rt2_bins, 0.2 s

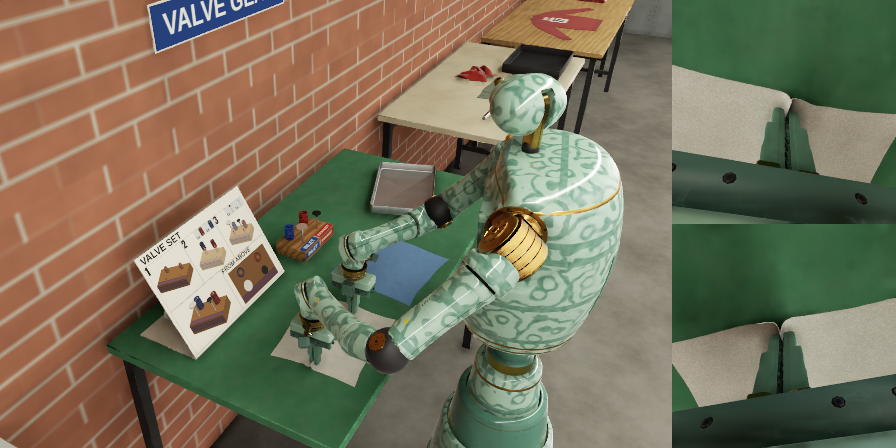R 437 -5 15, 1 0 -100, -99 15 -1, 2. L 472 212 14, 0 0 -100, 99 -15 0, 2. Base. Camera 63 1269 1151, 27 -80 -54, -95 -31 0

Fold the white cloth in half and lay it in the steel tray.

0 128 128 133 128 128 128 251 128 128 134 128 128 128 251 128 128 128
